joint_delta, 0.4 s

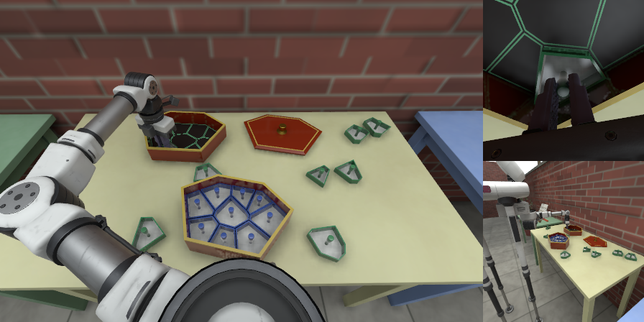R joints -68 88 88 82 92 91 10, 766 264 49, 0 0 -100, -42 -91 0, 14. Torso joints 615. Base. Head 0 50. Camera 247 0 583, 65 0 -76, 0 -100 0

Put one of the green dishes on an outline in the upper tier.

R499513489501488513501515 B500500500
